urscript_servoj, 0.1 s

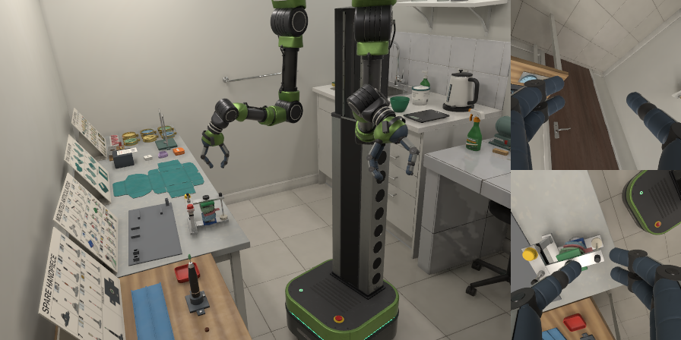R joints -5 -1 111 -23 -79 -145, 498 -226 1049, -3 0 -100, -85 53 3, 30, tips 0 -24 145, 12 23 146, -12 23 147. L joints 36 -4 134 -45 -78 -108, 388 562 1228, 41 46 -79, -38 87 31, 67, tips 0 42 145, 12 -42 147, -12 -41 147. Torso joints 827. Base. Camera 1247 1199 1705, -50 -77 -40, -81 58 -8
servoj([-0.0865, -0.0210, 1.9405, -0.4017, -1.3736, -2.5345]) # right
rq_move(194) # right
set_thumb([0.000, -0.024, 0.145]) # right
set_index([0.012, 0.023, 0.146]) # right
set_middle([-0.012, 0.023, 0.147]) # right
servoj([0.6353, -0.0700, 2.3366, -0.7803, -1.3674, -1.8868]) # left
rq_move(120) # left
set_thumb([0.000, 0.042, 0.145]) # left
set_index([0.012, -0.042, 0.147]) # left
set_middle([-0.012, -0.041, 0.147]) # left
set_torso([0.827])
set_base([0.000, 0.000, 0.0000])

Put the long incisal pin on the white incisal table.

halt
